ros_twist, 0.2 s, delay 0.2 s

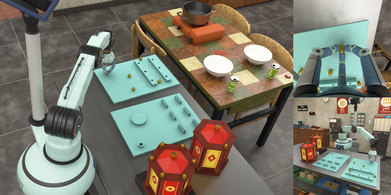R 408 569 860, 1 0 -100, 63 77 1, 13, tips 0 -16 146, 12 7 146, -11 7 146. Base. Camera -200 -917 2186, 38 62 -69, 89 -45 8

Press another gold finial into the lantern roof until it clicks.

twist: {linear: {x: 0.028, y: -0.076, z: 0.166}, angular: {x: 0.00, y: 0.00, z: 0.00}}
gripper: {position: 0.000}
thumb: {thumb_x: 0.000, thumb_y: 0.000, thumb_z: 0.000}
index: {index_x: 0.000, index_y: 0.000, index_z: 0.000}
middle: {middle_x: 0.000, middle_y: 0.000, middle_z: 0.000}
cmd_vel: {linear: {x: 0.000, y: 0.000}, angular: {z: 0.00}}
